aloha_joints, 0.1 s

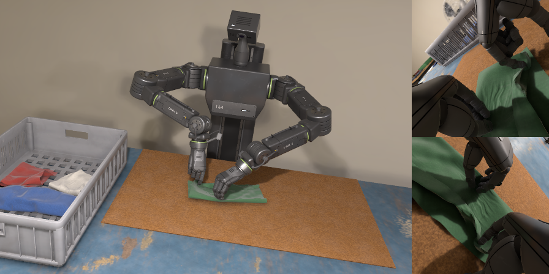R joints 96 33 -107 101 77 -66 59, 514 -89 24, -32 -8 -94, 92 20 -33, 29, tips 13 11 105, 13 68 105, 6 36 62, -8 34 55, -18 33 50. L joints 88 27 -105 82 94 -27 -5, 598 0 15, 9 -15 -98, -53 83 -17, 4, tips 13 -31 105, 17 -47 106, 3 -48 105, -11 -48 103, -23 -50 92. Torso joints 619. Base. Camera 1864 26 807, -91 -7 -41, -12 99 10
[1.529, 0.478, -1.833, 1.437, 1.637, -0.465, -0.088, 0.04, 0.013, -0.031, 0.105, 0.017, -0.047, 0.106, 0.003, -0.048, 0.105, -0.011, -0.048, 0.103, -0.023, -0.050, 0.092, 1.675, 0.578, -1.865, 1.754, 1.340, -1.154, 1.028, 0.36, 0.013, 0.011, 0.105, 0.013, 0.068, 0.105, 0.006, 0.036, 0.062, -0.008, 0.034, 0.055, -0.018, 0.033, 0.050, 0.619, 0.000, 0.000, 0.000]

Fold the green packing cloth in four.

[1.527, 0.477, -1.834, 1.436, 1.636, -0.464, -0.088, 0.08, 0.013, -0.028, 0.105, 0.017, -0.047, 0.106, 0.003, -0.048, 0.105, -0.011, -0.048, 0.103, -0.023, -0.050, 0.092, 1.679, 0.594, -1.866, 1.792, 1.331, -1.161, 1.051, 0.35, 0.013, 0.011, 0.105, 0.013, 0.068, 0.106, 0.006, 0.037, 0.062, -0.009, 0.034, 0.056, -0.018, 0.033, 0.050, 0.619, 0.000, 0.000, 0.000]
